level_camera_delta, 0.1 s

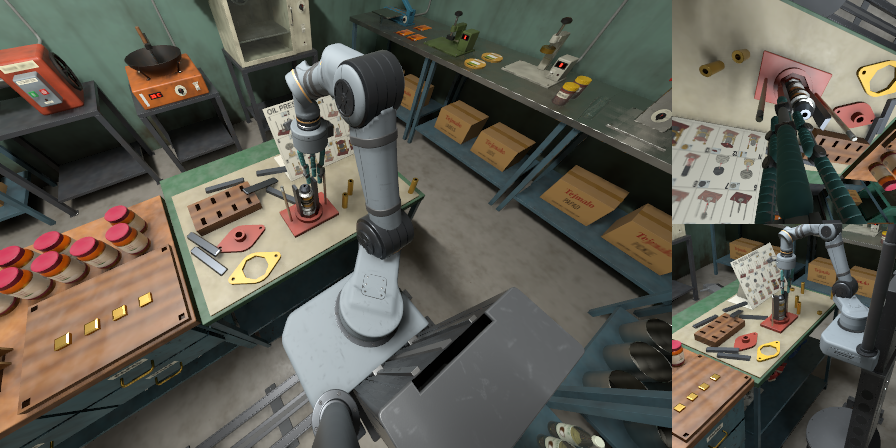R -75 551 558, -1 100 0, 6 0 -100, 27. Base. Camera 746, 0 83 55, 100 0 0

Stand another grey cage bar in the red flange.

R496478502 B500500500
